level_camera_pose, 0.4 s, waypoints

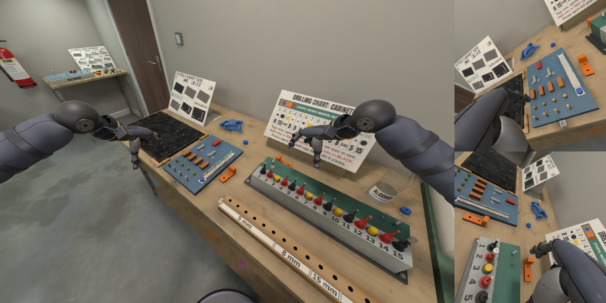R 267 364 398, 0 100 0, -43 0 90, 96, tips 15 -12 123, 23 106 124, 6 106 125, -10 40 66, -22 39 60. L -274 364 395, 0 100 0, -42 0 -91, 96, tips 15 12 123, 24 -106 124, 6 -106 125, -10 -40 67, -22 -39 59. Base. Camera 581, 0 66 75, 100 0 0
R567591349500600500457500590096t500500500i500500500m500500500r500500500l500500500 L431591349500600500458500409096t500500500i500500500m500500500r500500500l500500500 B500500500

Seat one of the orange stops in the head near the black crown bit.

R567595356500600500451500587088t500510501i500487501m500490500r500500501 Lt500499501
